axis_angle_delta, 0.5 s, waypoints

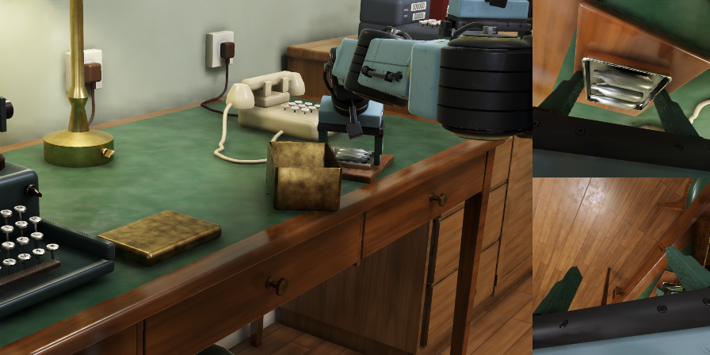R 459 58 234, 0 0 -100, 0 100 0, 110. L 720 185 30, 42 -18 -89, 38 93 -1, 90. Camera -849 618 479, 94 -16 -30, -16 -99 4

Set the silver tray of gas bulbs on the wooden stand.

right position: 0.1 0.0 0.0
left position: -0.1 0.0 -0.1; rotation: -0.92 0.38 0.00 0.5; gripper: 11.0
